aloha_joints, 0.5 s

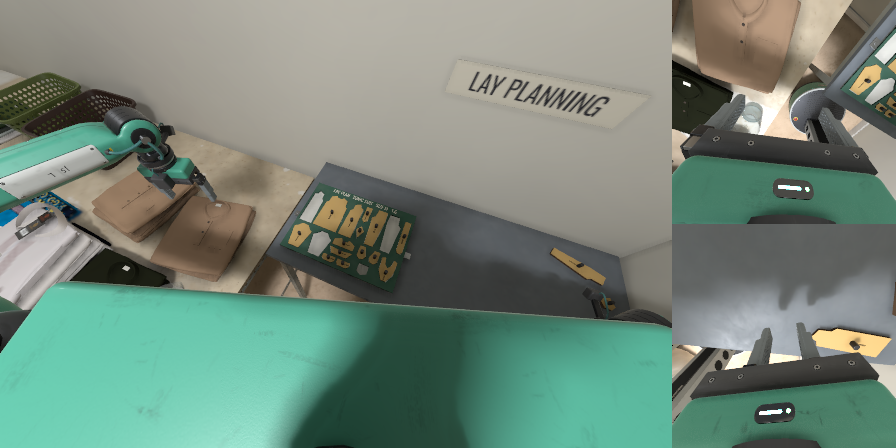R joints 66 106 -121 117 65 -40 24, 208 -574 62, 1 0 -100, -5 -100 0, 37. L joints 69 77 -77 113 -97 85 -144, 485 437 250, 0 0 -100, 0 -100 0, 110. Torso joints 820. Base. Camera 121 4 746, 52 4 -86, 7 -100 0
[1.197, 1.346, -1.340, 1.971, -1.698, 1.479, -2.520, 1.00, 1.151, 1.847, -2.107, 2.047, 1.130, -0.691, 0.422, 0.33, 0.820, 0.000, 0.000, 0.000]

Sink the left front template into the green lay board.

[1.199, 1.346, -1.339, 1.970, -1.697, 1.481, -2.520, 1.00, 1.093, 1.942, -2.129, 1.826, 1.479, -0.546, -0.213, 0.36, 0.819, 0.000, 0.000, 0.000]
